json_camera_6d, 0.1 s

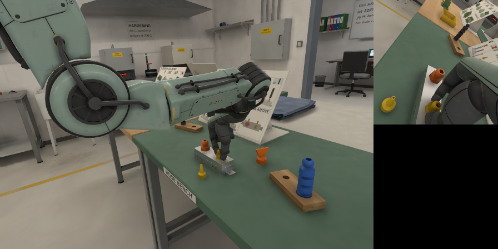R 105 88 651, 7 95 32, -30 -28 91, 7, tips 19 37 148, 21 75 150, 8 53 78, -13 49 70. Camera 1200, -8 -94 -33
{"arm": {"position": [0.105, 0.088, 0.651], "rotation": [-0.951, 0.155, -0.268, -0.303, -0.282, 0.910], "gripper": 0.007, "thumb": [0.019, 0.037, 0.148], "index": [0.021, 0.075, 0.150], "middle": [0.008, 0.053, 0.078], "ring": [-0.013, 0.049, 0.070]}}

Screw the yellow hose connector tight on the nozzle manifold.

{"arm": {"position": [0.106, 0.089, 0.650], "rotation": [-0.997, 0.070, 0.037, 0.012, -0.326, 0.945], "gripper": 0.000, "thumb": [0.022, 0.060, 0.140], "index": [0.025, 0.052, 0.142], "middle": [0.008, 0.053, 0.077], "ring": [-0.013, 0.050, 0.069]}}
